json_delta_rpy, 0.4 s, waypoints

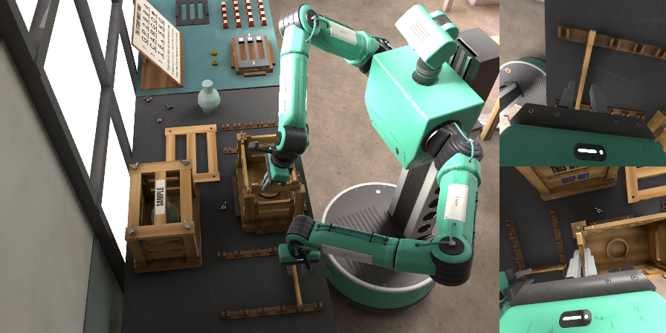R 616 79 216, 33 -9 -94, -26 -96 0, 8. L 610 312 85, 1 -1 -100, 96 -26 1, 30. Base. Camera 980 956 1472, -21 -60 -77, -93 36 -2

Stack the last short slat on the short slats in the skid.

{"right": {"position": {"x": 0.2, "y": 0.3, "z": -35.1}, "grip": 0.00}, "left": {"position": {"x": 0.5, "y": 0.0, "z": -34.0}}, "base": {"forward": -0.1, "left": 0.1, "turn_left": 0.0}}
